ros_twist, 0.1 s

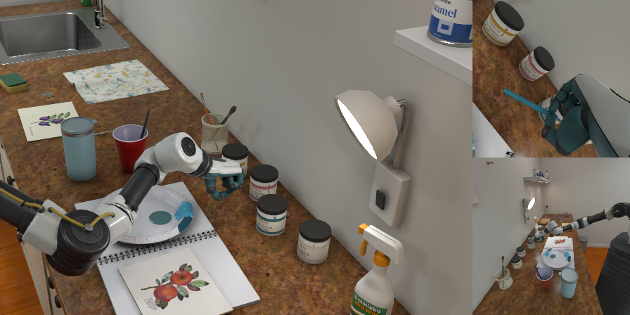R 467 -628 93, 7 -27 -96, 86 -46 20, 0, tips 18 36 106, 19 53 107, 7 45 62, -10 43 56, -22 42 51. Camera -711 -987 959, 82 24 -52, 31 -95 4

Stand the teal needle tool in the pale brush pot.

twist: {linear: {x: 0.179, y: 0.079, z: 0.046}, angular: {x: -0.44, y: -0.15, z: 0.86}}
gripper: {position: 0.000}
thumb: {thumb_x: 0.000, thumb_y: 0.000, thumb_z: 0.000}
index: {index_x: 0.000, index_y: 0.000, index_z: 0.000}
middle: {middle_x: 0.000, middle_y: 0.000, middle_z: 0.000}
ring: {ring_x: 0.000, ring_y: 0.000, ring_z: 0.000}
little: {little_x: 0.000, little_y: 0.000, little_z: 0.000}
